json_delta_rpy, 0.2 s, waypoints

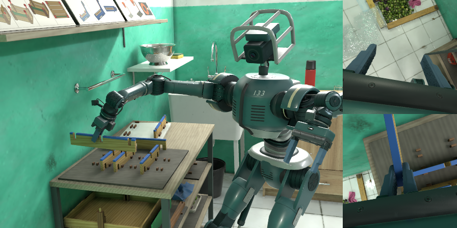R 617 -413 163, 28 -45 -85, -84 -53 1, 11. L 339 415 228, 55 -2 -83, -2 -100 1, 84. Base. Camera 1273 1058 681, -57 -78 -26, -80 59 -3

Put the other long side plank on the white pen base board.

{"right": {"position": {"x": -49.7, "y": -32.6, "z": 0.0}, "rotation": {"roll": 0.0, "pitch": 0.5, "yaw": -5.0}, "grip": 0.00}, "left": {"position": {"x": -0.3, "y": 0.0, "z": 0.0}}}
